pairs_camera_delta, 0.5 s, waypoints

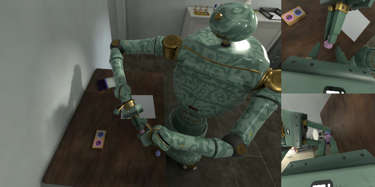R -3 181 770, 43 90 3, -72 32 61, 14. L 16 207 761, -37 15 92, 82 -40 40, 50. Base. Camera 816, 3 -68 -73

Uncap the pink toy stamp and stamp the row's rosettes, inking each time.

R: position x=+0 y=+0 z=+0 grip=-14 | L: position x=-3 y=+2 z=+9 rotation rx=-0.4 ry=-0.1 rz=+0.6 | base forward=+0 left=+0 turn_left=+0.0
